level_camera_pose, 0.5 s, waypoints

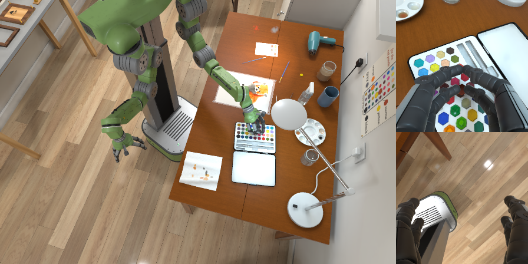R -382 1214 450, 6 99 -9, -90 1 -45, 126, tips 18 -74 147, 18 74 147, -18 74 147, -18 -74 147. L 297 1291 586, 45 74 -50, -60 -16 -78, 0, tips 18 7 146, 18 -6 146, -18 -10 147, -18 11 147. Base. Camera 1352, -3 91 41, 100 3 0
R405803363506599491410501455126t500500500i500500500m500500500r500500500 L574823397545574450440484422000t500500500i500500500m500500500r500500500 B500500500

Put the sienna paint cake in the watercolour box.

L573826397545574450441483421000t500498499i500503499m500506498r500495498
